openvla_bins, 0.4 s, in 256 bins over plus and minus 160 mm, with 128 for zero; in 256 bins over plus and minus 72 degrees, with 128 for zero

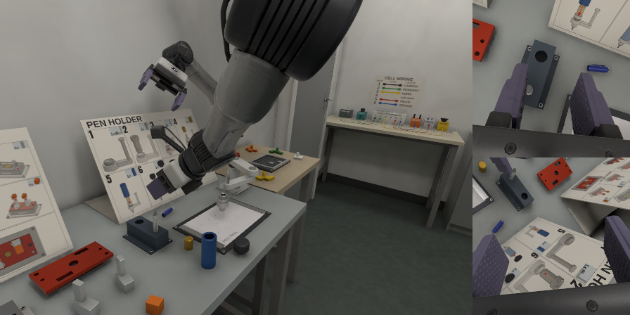R -212 -176 739, -17 83 -53, -73 -46 -50, 94. L -173 67 619, -73 48 48, 40 -26 88, 43. Base. Camera 418, 6 -95 -31

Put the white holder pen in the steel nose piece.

128 128 128 128 128 128 255 116 138 120 128 128 128 119 128 128 128
